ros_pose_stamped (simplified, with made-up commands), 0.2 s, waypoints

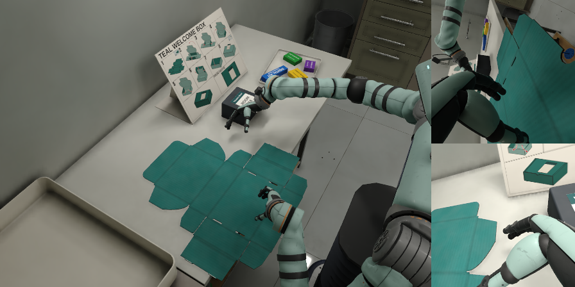R 632 -112 925, -3 84 -54, 87 -24 -43, 81, tips 13 -11 103, 18 89 104, 3 90 105. L 418 128 900, 53 3 -85, -25 96 -12, 63, tips 13 -2 105, 18 -77 105, 3 -77 105. Base. Camera 215 733 1860, 35 -58 -73, -86 -51 0
right_pose: {position: {x: 0.6317, y: -0.1117, z: 0.9252}, orientation: {x: -0.754, y: -0.450, z: -0.228, w: 0.420}}
right_gripper: {position: 0.0806}
right_thumb: {thumb_x: 0.0126, thumb_y: -0.0108, thumb_z: 0.1031}
right_index: {index_x: 0.0178, index_y: 0.0891, index_z: 0.1043}
right_middle: {middle_x: 0.0034, middle_y: 0.0897, middle_z: 0.1053}
left_pose: {position: {x: 0.4183, y: 0.1283, z: 0.9004}, orientation: {x: -0.139, y: 0.951, z: -0.023, w: 0.276}}
left_gripper: {position: 0.0627}
left_thumb: {thumb_x: 0.0125, thumb_y: -0.0020, thumb_z: 0.1050}
left_index: {index_x: 0.0177, index_y: -0.0773, index_z: 0.1051}
left_middle: {middle_x: 0.0035, middle_y: -0.0773, middle_z: 0.1053}
base: {forward: 0.0000, left: 0.0000, turn_left: 0.000}

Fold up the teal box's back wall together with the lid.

right_pose: {position: {x: 0.6348, y: -0.1120, z: 0.9262}, orientation: {x: -0.738, y: -0.407, z: -0.243, w: 0.480}}
right_thumb: {thumb_x: 0.0135, thumb_y: -0.0113, thumb_z: 0.1033}
right_index: {index_x: 0.0178, index_y: 0.0890, index_z: 0.1043}
right_middle: {middle_x: 0.0034, middle_y: 0.0896, middle_z: 0.1053}
left_pose: {position: {x: 0.3970, y: 0.1089, z: 0.8940}, orientation: {x: -0.074, y: 0.956, z: -0.018, w: 0.283}}
left_gripper: {position: 0.0624}
left_thumb: {thumb_x: 0.0126, thumb_y: -0.0018, thumb_z: 0.1050}
left_index: {index_x: 0.0176, index_y: -0.0775, index_z: 0.1059}
left_middle: {middle_x: 0.0035, middle_y: -0.0770, middle_z: 0.1053}
base: {forward: -0.0002, left: 0.0000, turn_left: 0.000}
